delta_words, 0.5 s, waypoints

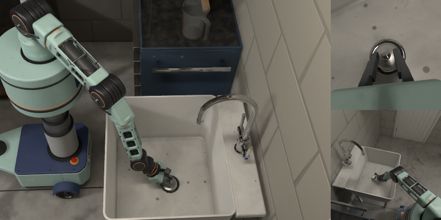R 103 1723 819, 65 75 -10, -16 0 -99, 32. Camera 1738, 4 81 58, 100 -4 0

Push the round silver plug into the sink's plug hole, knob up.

R left 8 up 69 away 1 tipaway 0 open 24
